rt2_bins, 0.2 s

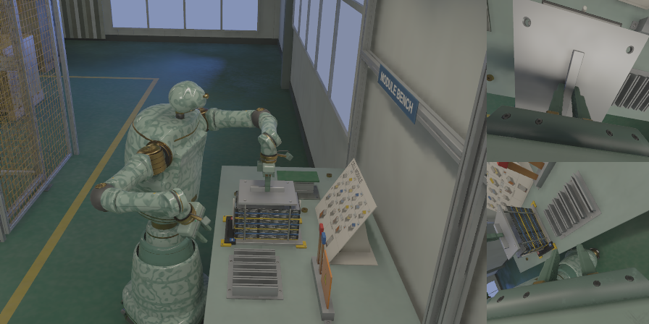R 421 -491 246, 26 52 -81, 1 -84 -54, 34. L 511 -52 219, 0 -1 -100, 31 -95 1, 16. Base. Camera 961 -1740 1155, -28 86 -43, 95 32 2

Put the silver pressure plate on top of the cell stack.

0 128 128 128 128 128 128 177 128 129 127 129 128 128 255 128 128 128
